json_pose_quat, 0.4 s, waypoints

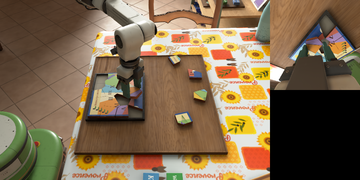R 668 -29 71, 0 0 -100, -61 -79 0, 54. Base. Camera 730 -780 759, -5 74 -68, 100 3 -4
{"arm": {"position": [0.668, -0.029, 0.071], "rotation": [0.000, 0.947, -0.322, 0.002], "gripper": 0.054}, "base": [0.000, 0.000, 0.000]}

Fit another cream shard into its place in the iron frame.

{"arm": {"position": [0.630, -0.045, 0.062], "rotation": [0.002, 0.979, -0.202, -0.001], "gripper": 0.044}}
